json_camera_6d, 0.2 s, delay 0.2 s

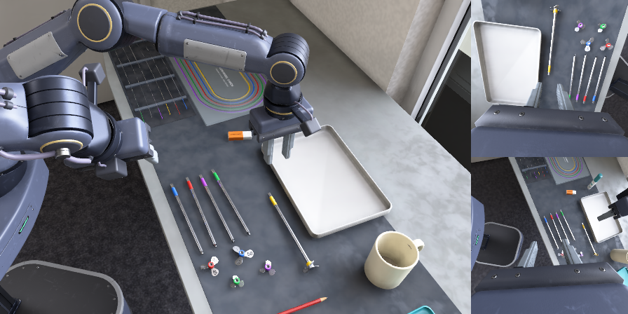R -163 5 657, 14 22 96, 98 -20 -9, 50. L 85 -5 828, 0 69 72, -92 28 -26, 30. Camera 777, 1 -66 -75
{"right": {"position": [-0.163, 0.005, 0.657], "rotation": [-0.170, -0.954, 0.246, 0.976, -0.198, -0.092], "gripper": 0.050}, "left": {"position": [0.085, -0.005, 0.828], "rotation": [0.383, 0.668, -0.639, -0.924, 0.280, -0.261], "gripper": 0.030}}

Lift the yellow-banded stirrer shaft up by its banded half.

{"right": {"position": [-0.163, 0.005, 0.658], "rotation": [-0.170, -0.954, 0.246, 0.976, -0.198, -0.092], "gripper": 0.050}, "left": {"position": [0.085, 0.010, 0.845], "rotation": [0.375, 0.670, -0.641, -0.927, 0.273, -0.257], "gripper": 0.030}}
